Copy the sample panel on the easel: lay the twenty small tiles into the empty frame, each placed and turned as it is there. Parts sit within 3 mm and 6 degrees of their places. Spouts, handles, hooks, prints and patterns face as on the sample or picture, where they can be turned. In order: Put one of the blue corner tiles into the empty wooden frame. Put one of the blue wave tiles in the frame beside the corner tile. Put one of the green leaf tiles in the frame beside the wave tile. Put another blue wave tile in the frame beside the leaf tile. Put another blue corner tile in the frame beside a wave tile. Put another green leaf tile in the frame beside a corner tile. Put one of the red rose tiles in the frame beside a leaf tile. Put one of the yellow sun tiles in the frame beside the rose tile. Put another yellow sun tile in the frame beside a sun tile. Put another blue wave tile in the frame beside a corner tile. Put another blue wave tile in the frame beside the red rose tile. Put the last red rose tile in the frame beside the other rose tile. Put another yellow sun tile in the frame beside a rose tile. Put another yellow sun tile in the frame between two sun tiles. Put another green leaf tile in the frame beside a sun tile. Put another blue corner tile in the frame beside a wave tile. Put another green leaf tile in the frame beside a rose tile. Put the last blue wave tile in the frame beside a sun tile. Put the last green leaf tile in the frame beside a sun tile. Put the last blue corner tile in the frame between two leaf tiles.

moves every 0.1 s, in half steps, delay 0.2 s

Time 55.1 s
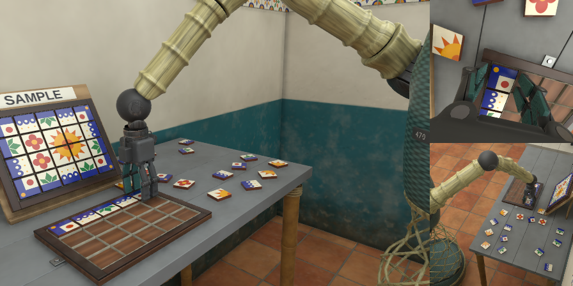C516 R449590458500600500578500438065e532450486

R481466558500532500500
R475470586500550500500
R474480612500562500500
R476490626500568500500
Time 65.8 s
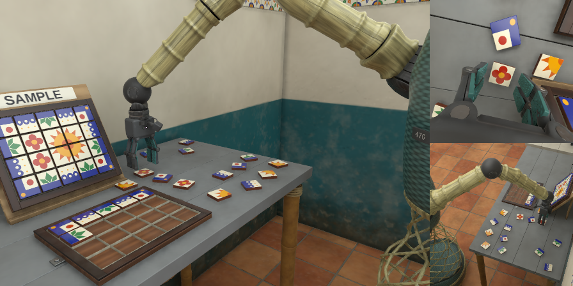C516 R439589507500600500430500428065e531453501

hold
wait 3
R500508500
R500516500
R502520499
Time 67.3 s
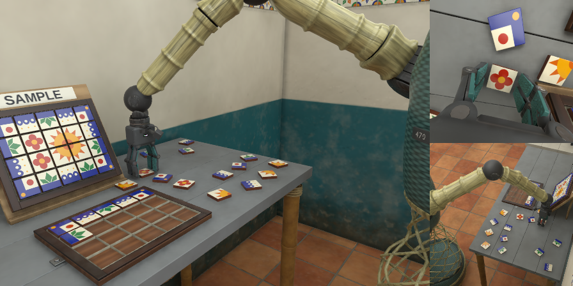C516 R439595507500600500431500428064e529457501

hold
hold
hold
R502490499500500500492
R503478497
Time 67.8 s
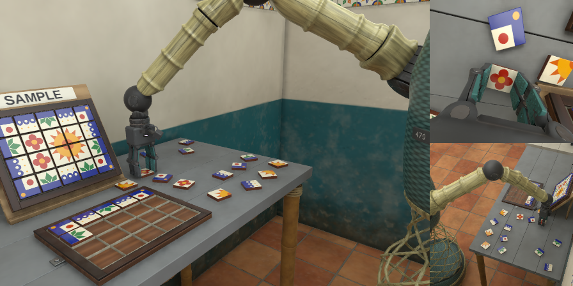C516 R439595507500600500431500428050e529457501

R507462488
R514452471
R519452438500498500500
R519458407498496501500
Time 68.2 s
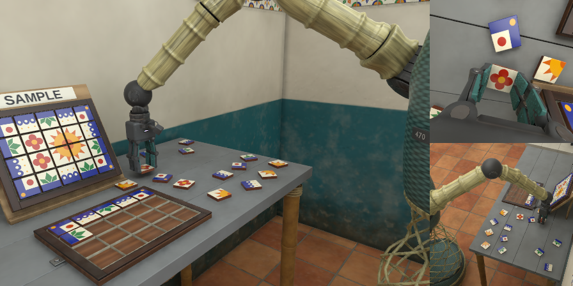C516 R441588505500600500431500428049e532452499

R511474380498496501500
R500486365497496503500
R491498361497496503500
R485500363497496503500
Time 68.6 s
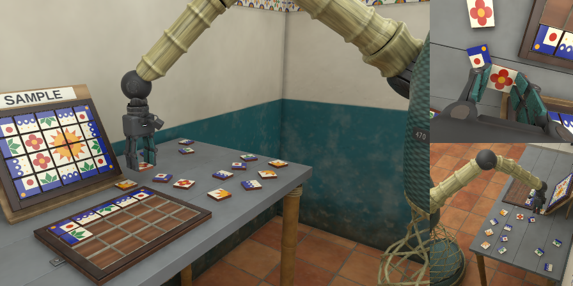C516 R443582480498600498433498426049e535446485

R481500362496496501500
R479498362497496503500
R478500361495496504500e494528437
R481504364495496504500e495534439
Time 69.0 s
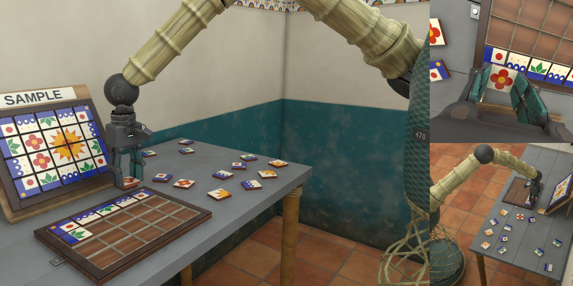C516 R439582450497600497435495424049e534450468

R483508376497496503500e495536441
R488512393497496503500e496534445
R492512423e497526461
R498512457
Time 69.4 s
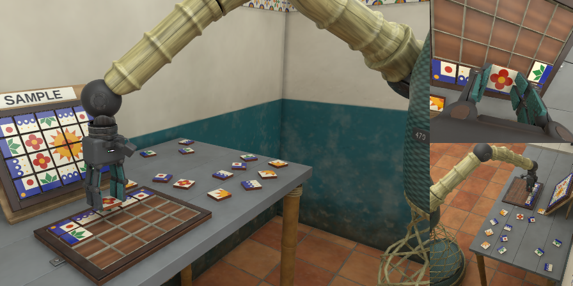C516 R435583423495600494438493422049e533458454

R499508484
hold
R501502502
R501500502
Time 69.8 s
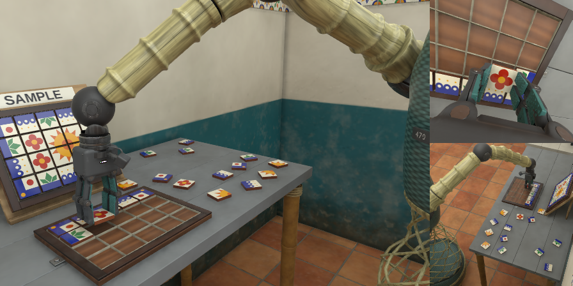C516 R435585417495600493438492422049e533461451

hold
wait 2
R500506500
R500514500
R500520500
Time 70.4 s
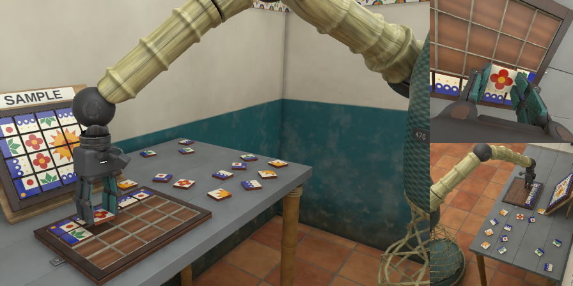C516 R435586417495600493438492422049e533461451

R500518500
R500514500
R500508500
R502504499
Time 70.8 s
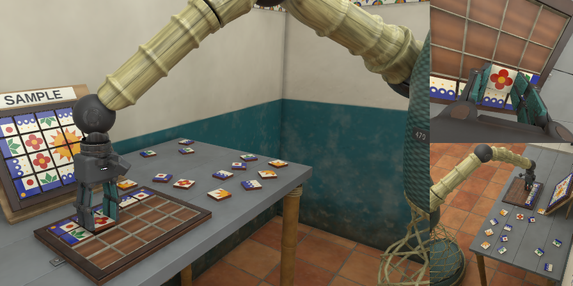C516 R434590417495600493438492422049e531464451

R502502499500500500515
hold
hold
hold
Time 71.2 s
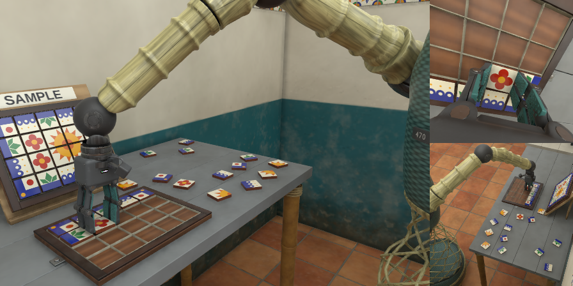C516 R435591417495600493438492422064e531464451

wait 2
R500492500
R502484501
R513476509
R529470521500502500500
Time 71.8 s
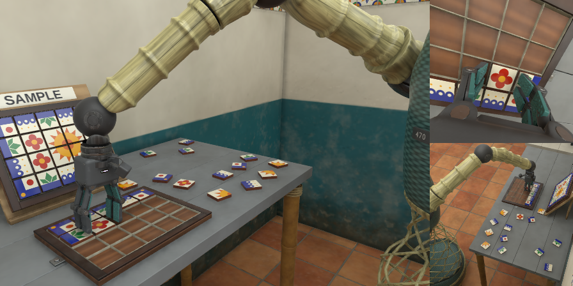C516 R435590417495600493438492422065e532463451

R555470540502506499500
R584472559501508498500
R607480573503510495500
R618490584503512495500
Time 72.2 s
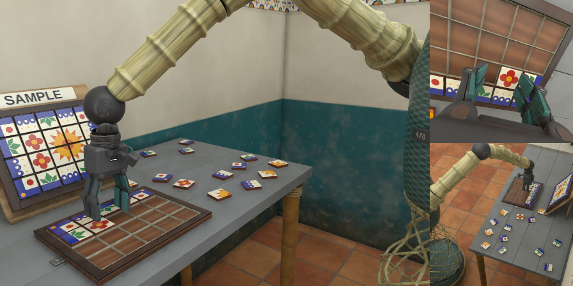C516 R444584424495600494436492424065e539449455

R624496589505512494500
R626498588505512494500
R625502586505512494500
R623506585503512495500
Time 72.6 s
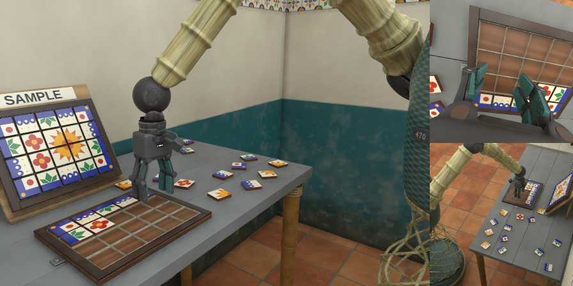C516 R469582442497600497429495429065e550432461

R613514580503512495500
R597522570505510494500
R568528547503506497500
R539526526503504497500
